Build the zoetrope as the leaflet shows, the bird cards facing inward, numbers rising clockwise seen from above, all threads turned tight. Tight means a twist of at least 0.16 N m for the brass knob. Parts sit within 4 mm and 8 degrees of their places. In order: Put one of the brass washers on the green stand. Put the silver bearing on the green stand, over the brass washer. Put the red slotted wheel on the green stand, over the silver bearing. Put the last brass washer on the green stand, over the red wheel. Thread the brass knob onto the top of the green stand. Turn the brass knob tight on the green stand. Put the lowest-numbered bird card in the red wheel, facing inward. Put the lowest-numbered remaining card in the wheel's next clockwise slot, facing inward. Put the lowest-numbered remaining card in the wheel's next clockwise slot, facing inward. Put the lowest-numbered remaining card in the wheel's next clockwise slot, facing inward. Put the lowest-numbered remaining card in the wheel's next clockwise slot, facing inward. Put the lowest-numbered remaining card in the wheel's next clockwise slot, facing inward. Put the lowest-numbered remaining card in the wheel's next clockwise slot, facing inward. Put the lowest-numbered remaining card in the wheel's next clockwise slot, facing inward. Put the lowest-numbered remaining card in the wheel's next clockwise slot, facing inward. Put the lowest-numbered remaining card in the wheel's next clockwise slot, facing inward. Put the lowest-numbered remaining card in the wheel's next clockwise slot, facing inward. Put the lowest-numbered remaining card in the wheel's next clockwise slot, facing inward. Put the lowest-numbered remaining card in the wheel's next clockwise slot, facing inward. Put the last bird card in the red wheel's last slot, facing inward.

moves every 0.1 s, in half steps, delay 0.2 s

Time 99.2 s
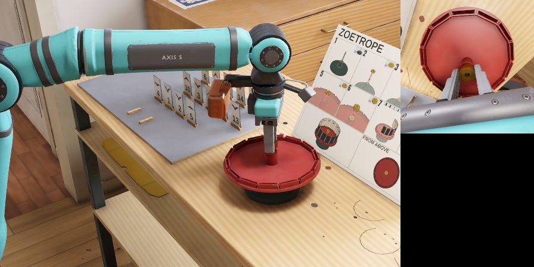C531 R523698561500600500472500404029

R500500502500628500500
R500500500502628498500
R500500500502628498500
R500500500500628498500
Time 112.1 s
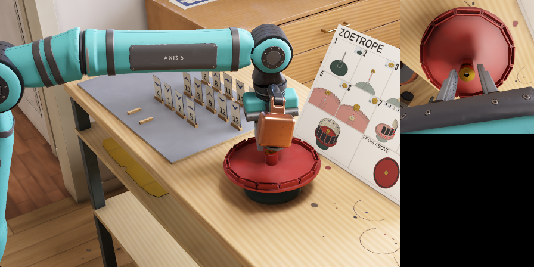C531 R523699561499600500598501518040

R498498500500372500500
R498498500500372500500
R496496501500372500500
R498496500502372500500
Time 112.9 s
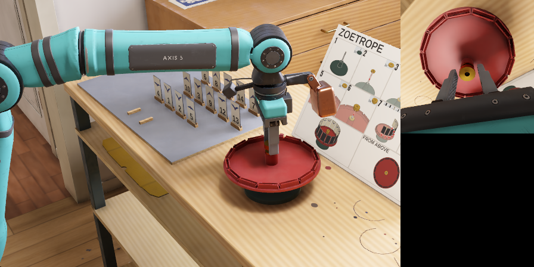C531 R523699561500600500488500599040

R498498500500372500500
R497496503500372500500
R498496502500372500500
R498496500500372500500
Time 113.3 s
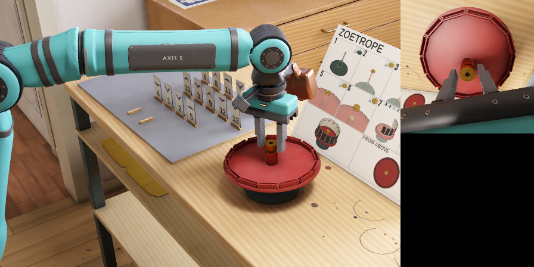C531 R523699561500600500414500551040

R498498500500372502500
R498498500500372502500
R498498500500372502500
R496498501500374500500
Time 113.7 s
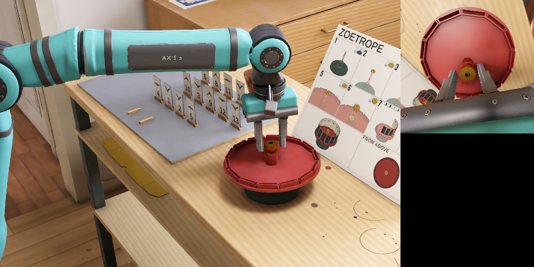C531 R523699561500600500404500473040

R496496501500404500500
R496496501500448500500
hold
hold
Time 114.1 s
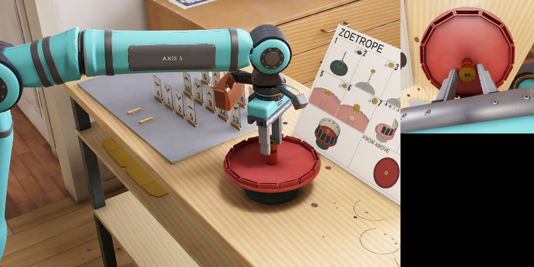C531 R523699561500600500448500414040

hold
R498498502500500500486
hold
hold
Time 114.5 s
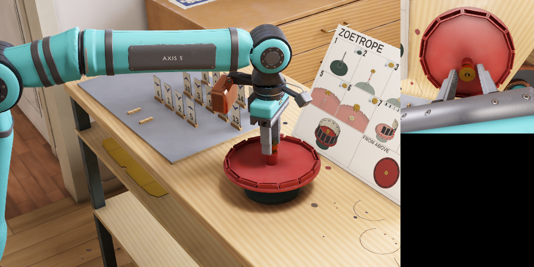C531 R523699561500600500455500411040

hold
R498498500500514500495
R498498500500554500500
R498498502500596500500
R498498502500620498500
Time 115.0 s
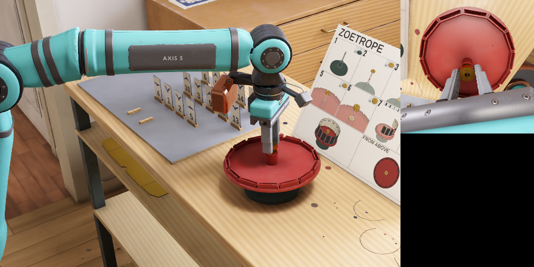C531 R523699561500600500453500412030

R498498502500626498500
R498498502500628498500
R498498502500628500500
R498498502500628498500
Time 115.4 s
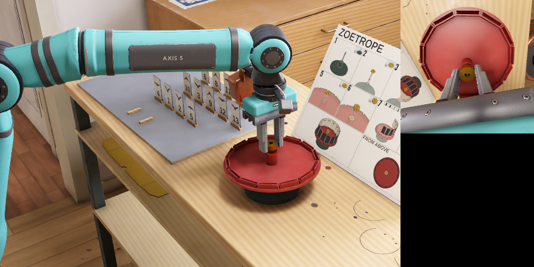C531 R523699561500600500409500459030

R498498502500628498500
R498498502500628498500
R498498502500628498500
R498498502500628498500
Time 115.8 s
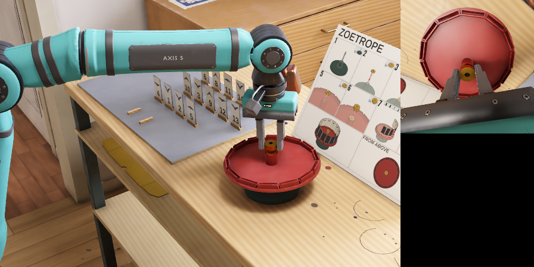C531 R523699561499600500407499537030

R498498502500628498500
R498498500500628498500
R498498500500628498500
R498498500500628498500
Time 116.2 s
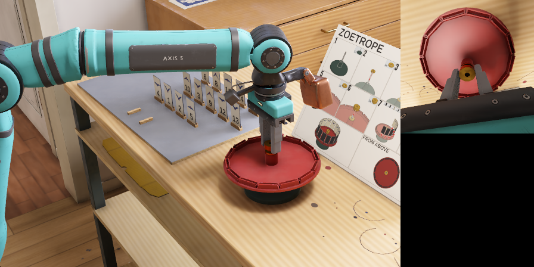C531 R523699561499600500463500593030

R498498502498628498500
R498498502498628500500
R498498502500628500500
R498498502500628500500
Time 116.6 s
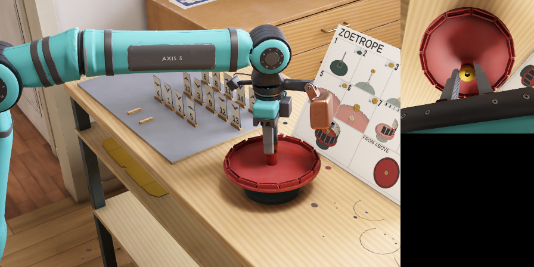C531 R523699561500600500541500591030

R498498500500628500500
R498498500500628500500
R498498500500628500500
R498498502500628500500
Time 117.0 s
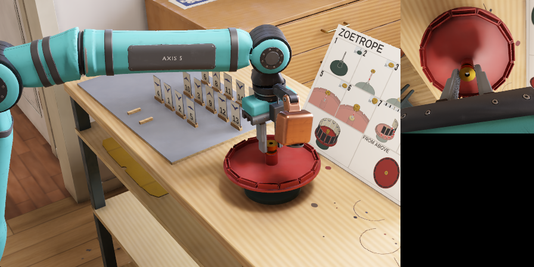C531 R523699561500600500590500543030

R498498502500628500500
R498498502500628500500
R498498502500628500500
R498498502500622500500
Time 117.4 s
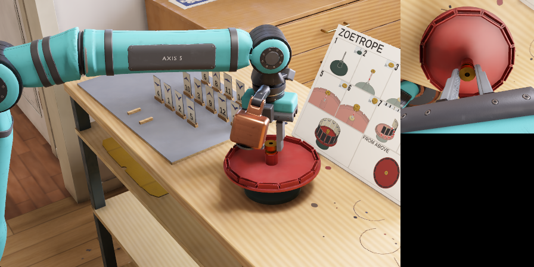C531 R523699561500600500589500455030

R498498502500588500500
hold
hold
hold
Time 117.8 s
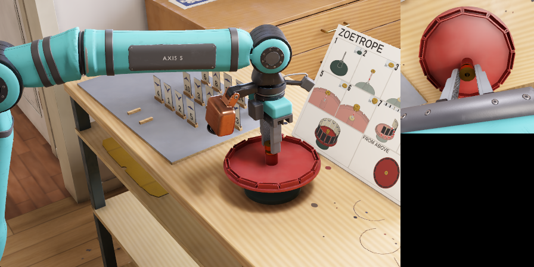C531 R523699561500600500536500407030

hold
R498498500500500500510
hold
hold
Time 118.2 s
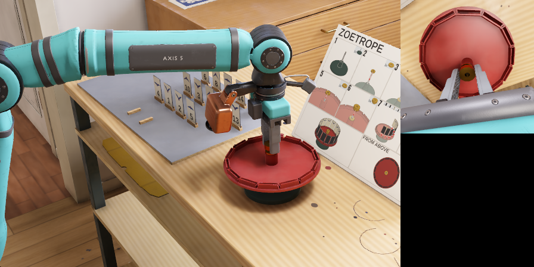C531 R523699561500600500531500405030

hold
R496496501502480500500
R498496502500438500500
R498496500500398500500
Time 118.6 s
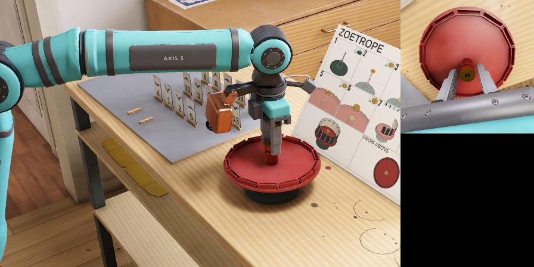C531 R523699561499600500531500405040

R498498500500378500500
R496498501500372500500
R496498501500372498500
R498496502500372498500
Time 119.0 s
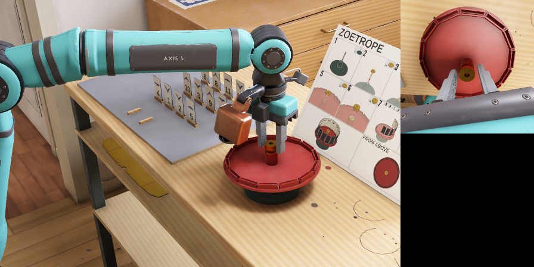C531 R523699561499600500580501440040

R498496500500372500500
R498496500500372500500
R496498501500372500500
R496498501500372498500
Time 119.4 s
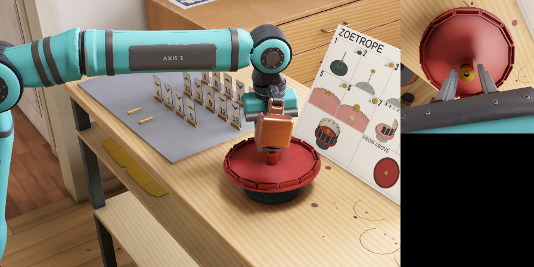C531 R523699561500600500600500506040

R496498501500372498500
R498496500500372500500
R498496500500372500500
R498496500500372500500
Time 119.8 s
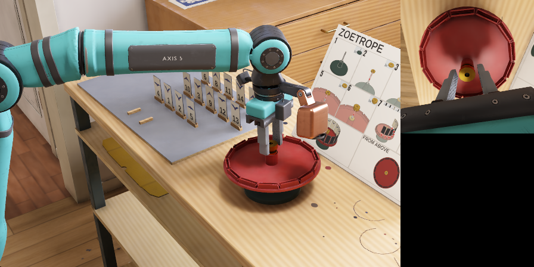C531 R523699561500600500557500582040

R498498500502372500500
R498498500502372500500
R498498500500372500500
R498496500500372500500
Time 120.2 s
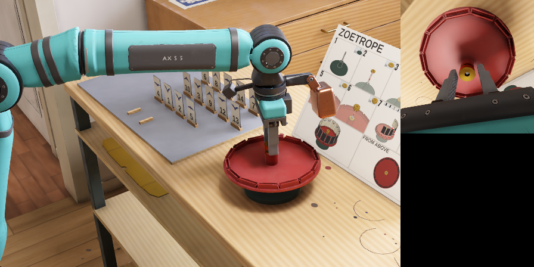C531 R523699561500600500480500598040

R497496503500372500500
R498496500500372500500
R498498500500372500500
R498498500500372500500
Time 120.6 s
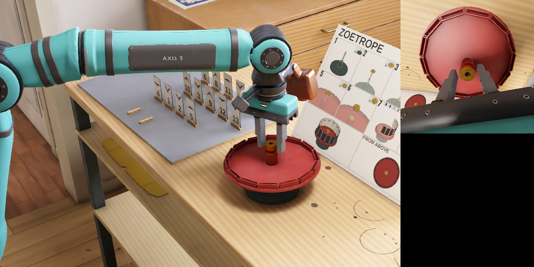C531 R523699561500600500415500553040

R498498500500372502500
R496496501500374502500
R498496500500374502500
R497498503500372500500
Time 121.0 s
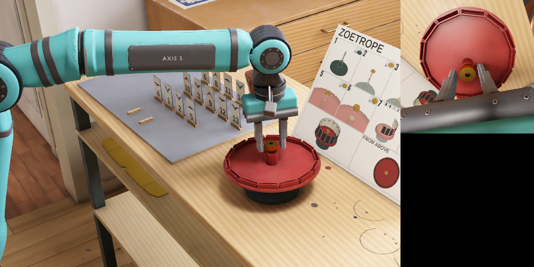C531 R523699561500600500403500475040

R498498502500382500500
R498498502500420500500
R498496500
hold
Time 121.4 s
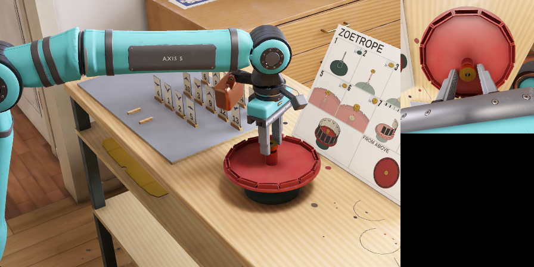C531 R523699561500600500447500415040

hold
hold
R498498500500500500486
hold
hold
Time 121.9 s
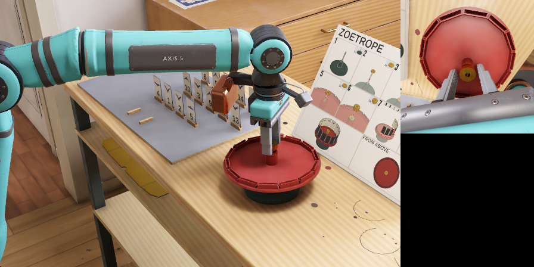C531 R523699561500600500455500411040

hold
R498498502500510500495
R498498502500550500500
R498498502500592500500
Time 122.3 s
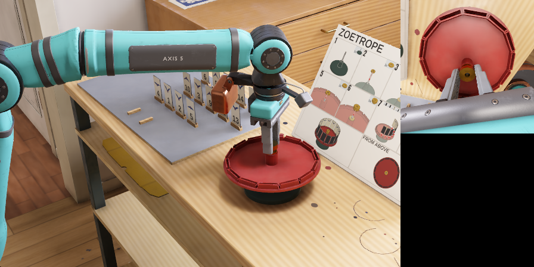C531 R523699561500600500455500411030

R498498502500618498500
R498498502500626498500
R498498502500628498500
R498498502500630498500
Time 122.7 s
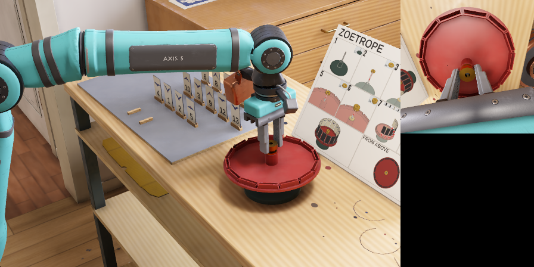C531 R523699561499600500415499448030

R498498502500630498500
R498498502500630498500
R498498502502630498500
R498498502500630498500
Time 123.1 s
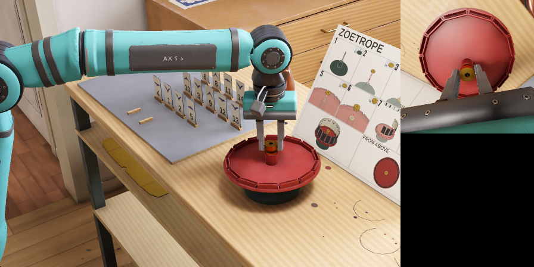C531 R523699561499600500403499525030

R498498502500630498500
R500498502500628498500
R500498502500628498500
R500498502500630498500
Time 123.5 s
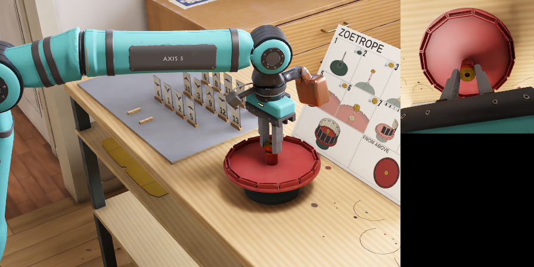C531 R523699561499600500452499587030

R498498502500630498500
R498498500500630498500
R498498500498628498500
R498498500498628500500
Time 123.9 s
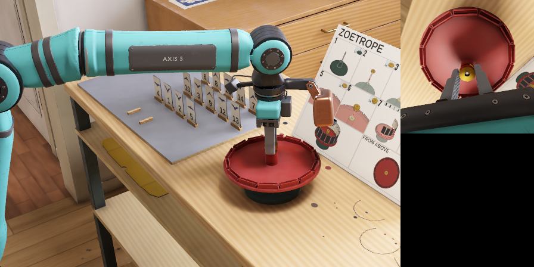C531 R523699561500600501529499596030

R498498502500628500500
R498498502500628500500
R498498502500628500500
R498498502500628500500
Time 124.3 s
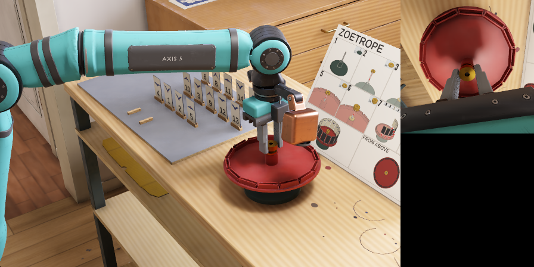C531 R523699561500600500589500545029

R498498502500628500500
R498498502500628500500
R498498502500628500500
R498498502500628500500
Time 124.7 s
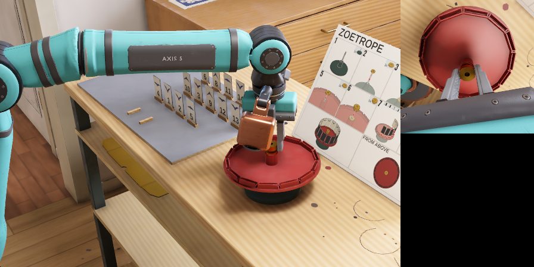C531 R523699561500600500594500467029

R498498502500626500500
R498498502502592500500
R498498500502548500500
hold
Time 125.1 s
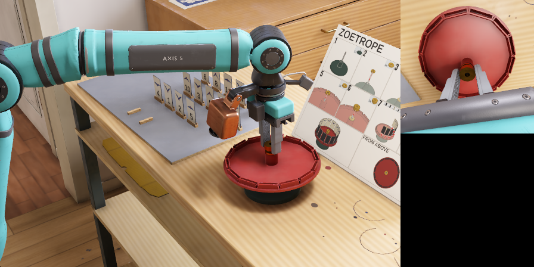C531 R523699561500600499543500410029

R498498500500504500500
hold
hold
R498498500500500500511
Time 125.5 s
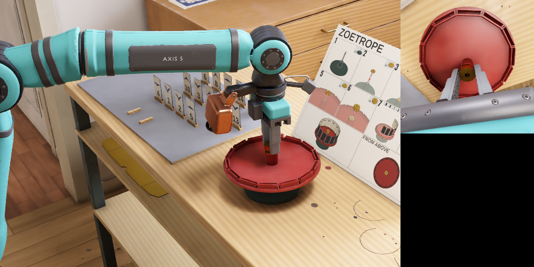C531 R523699561500600500531500405029

hold
hold
hold
R497496503500496498500
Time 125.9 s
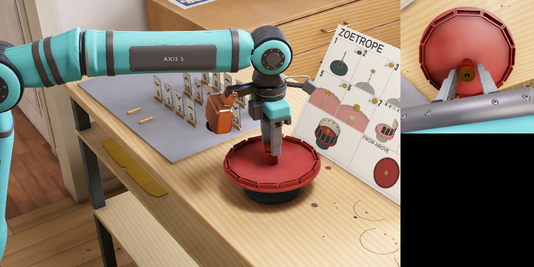C531 R523700561499600500531500405040

R497496503500462498500
R496496501500418500500
R498496500500384500500
R498498500500370500500
R498498500500368500500
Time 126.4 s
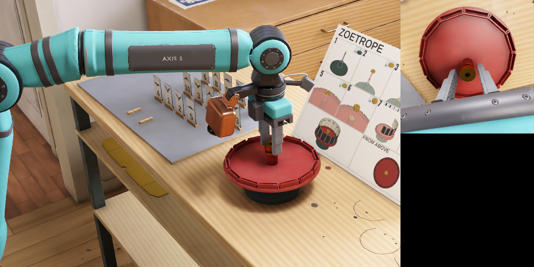C531 R523699561500600500550500413040

R496498501500368500500
R498496500500368498500
R498496500500368498500
R496496501500368498500
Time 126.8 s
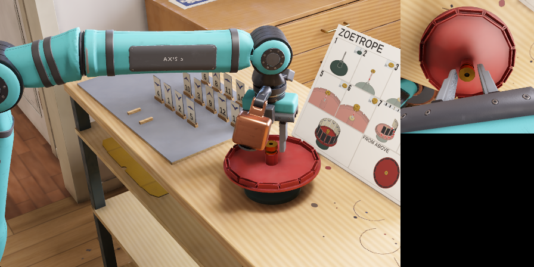C531 R523699561499600500597501477040

R496498501500368500500
R496498501500368500500
R498498500500368500500
R498496500500368498500
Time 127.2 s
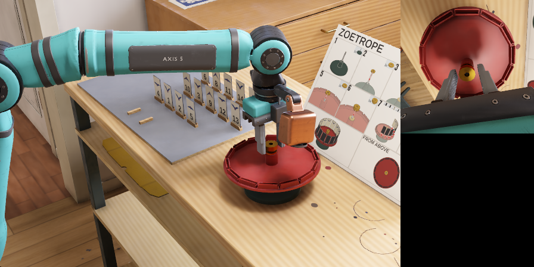C531 R523699561500600500582500557040

R498496502500368498500
R498496500500368500500
R498498500500368500500
R498498500502368500500
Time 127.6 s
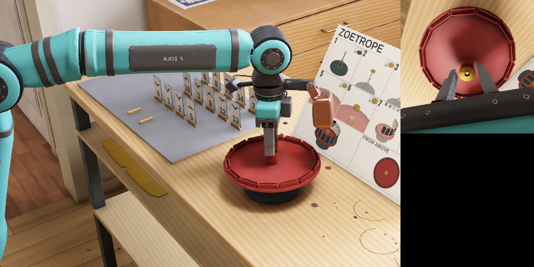C531 R523699561500600500513500599040

R496498501502368500500
R496496501500374500500
R498498500500410500500
R498496500500454500500
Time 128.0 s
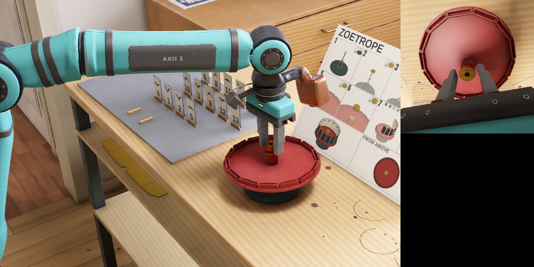C531 R523699561500600500436500577040

hold
hold
hold
R498498502500500500460
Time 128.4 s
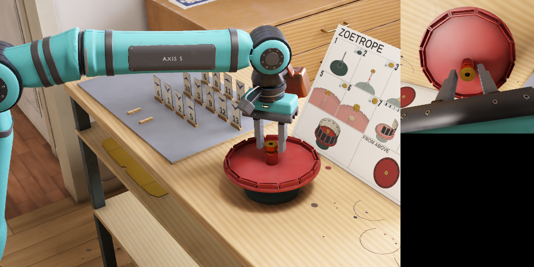C531 R523699561500600500411500545040

hold
hold
R498498500
R498498500500506500500
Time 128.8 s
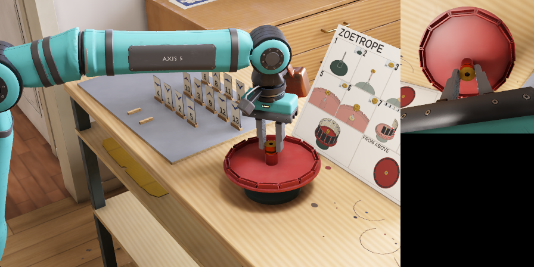C531 R523699561500600500411500545029

R498498500500540500500
R498498500500580500500
R498498500500610500500
R498498500500620500500
